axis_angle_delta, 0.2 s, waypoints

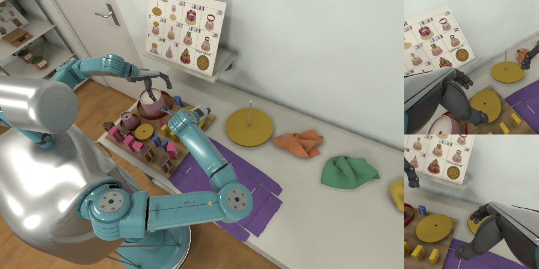R 474 -74 256, 2 42 -91, 100 -7 -1, 75, tips 15 2 125, 21 92 126, 4 92 126. L 475 118 295, 0 -36 -93, -100 -6 2, 75, tips 15 -2 124, 21 -92 125, 4 -92 125. Base. Camera 141 -547 990, 34 45 -83, 68 -73 -12

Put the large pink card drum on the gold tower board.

right position: 0.1 0.0 0.0; rotation: -0.80 0.42 0.43 0.8; gripper: 7.5; thumb: 0.0 0.0 0.0; index: 0.0 0.1 0.0; middle: 0.0 -0.1 0.0
left position: -0.2 -2.9 -3.0; rotation: -0.99 -0.05 0.16 3.1; gripper: 7.5; thumb: 0.0 0.0 -0.1; middle: 0.0 0.0 0.0
